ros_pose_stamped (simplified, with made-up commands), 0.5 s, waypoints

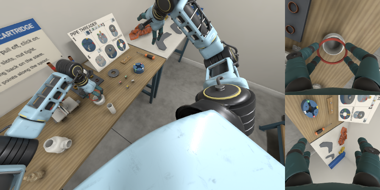R 536 -399 1191, 67 -23 -71, 74 17 65, 112, tips 19 -66 131, 19 66 131, -19 66 131, -19 -66 131. L 531 8 938, 7 -4 -100, -71 -71 -2, 57, tips 19 36 130, 19 -38 131, -19 -38 131, -19 36 131. Base. Head -36 58. Camera 111 -44 1424, 43 -32 -85, -59 -81 0
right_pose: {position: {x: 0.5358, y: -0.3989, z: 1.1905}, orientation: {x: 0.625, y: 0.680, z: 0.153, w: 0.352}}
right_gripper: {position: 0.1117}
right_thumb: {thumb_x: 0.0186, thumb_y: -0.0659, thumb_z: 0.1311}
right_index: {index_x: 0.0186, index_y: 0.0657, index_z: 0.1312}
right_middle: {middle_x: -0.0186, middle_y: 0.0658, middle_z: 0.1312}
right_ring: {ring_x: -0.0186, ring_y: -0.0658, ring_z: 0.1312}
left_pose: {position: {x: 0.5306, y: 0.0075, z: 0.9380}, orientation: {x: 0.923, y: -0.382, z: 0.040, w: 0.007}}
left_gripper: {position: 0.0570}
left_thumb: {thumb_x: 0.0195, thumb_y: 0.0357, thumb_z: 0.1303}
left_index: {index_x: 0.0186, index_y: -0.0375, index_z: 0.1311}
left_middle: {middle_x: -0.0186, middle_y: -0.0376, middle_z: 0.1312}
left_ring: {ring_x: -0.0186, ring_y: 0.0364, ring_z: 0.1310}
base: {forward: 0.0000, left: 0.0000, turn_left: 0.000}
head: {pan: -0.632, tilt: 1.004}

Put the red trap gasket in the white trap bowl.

right_pose: {position: {x: 0.5354, y: -0.3986, z: 1.1908}, orientation: {x: 0.624, y: 0.680, z: 0.153, w: 0.352}}
right_thumb: {thumb_x: 0.0186, thumb_y: -0.0658, thumb_z: 0.1312}
right_middle: {middle_x: -0.0186, middle_y: 0.0657, middle_z: 0.1312}
right_ring: {ring_x: -0.0186, ring_y: -0.0657, ring_z: 0.1312}
left_pose: {position: {x: 0.5307, y: 0.0074, z: 0.9251}, orientation: {x: 0.936, y: -0.353, z: 0.001, w: -0.001}}
left_gripper: {position: 0.0423}
left_thumb: {thumb_x: 0.0175, thumb_y: 0.0067, thumb_z: 0.1233}
left_index: {index_x: 0.0216, index_y: 0.0106, index_z: 0.1111}
left_middle: {middle_x: -0.0156, middle_y: 0.0104, middle_z: 0.1112}
left_ring: {ring_x: -0.0156, ring_y: -0.0095, ring_z: 0.1120}
base: {forward: -0.0001, left: -0.0001, turn_left: 0.000}
